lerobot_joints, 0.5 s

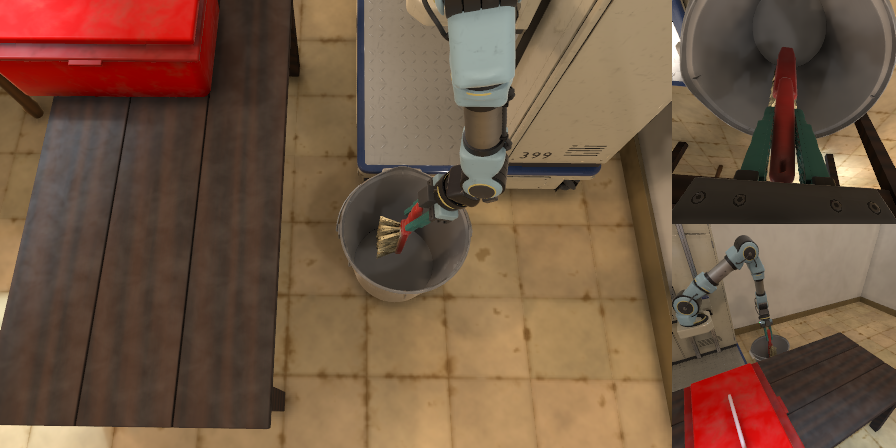R joints 13 50 19 124 100 -37 -13, 571 -195 319, 0 -37 -93, 100 1 -1, 22. Torso joints 231. Camera 948 -336 1325, -34 -1 -94, -1 100 -1
{"j1.pos": 13.0, "j2.pos": 49.7, "j3.pos": 19.2, "j4.pos": 124.3, "j5.pos": 100.4, "j6.pos": -37.1, "j7.pos": -13.5, "grip.pos": 27, "t1.pos": 230.6}

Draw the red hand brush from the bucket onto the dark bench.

{"j1.pos": 22.5, "j2.pos": 32.5, "j3.pos": 27.1, "j4.pos": 129.1, "j5.pos": 115.2, "j6.pos": -36.4, "j7.pos": -24.0, "grip.pos": 0, "t1.pos": 230.6}
